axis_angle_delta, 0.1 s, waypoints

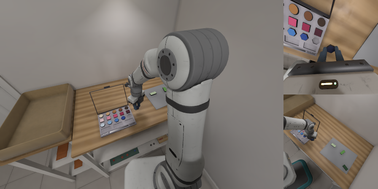R 457 132 868, 1 0 -100, 72 -69 1, 26. Base. Camera 6 142 1408, 72 -7 -69, -9 -100 0

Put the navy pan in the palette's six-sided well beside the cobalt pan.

position: -2.7 4.9 -1.9; rotation: 0.26 0.21 0.94 2.0; gripper: 2.2
base: -0.1 0.0 0.1
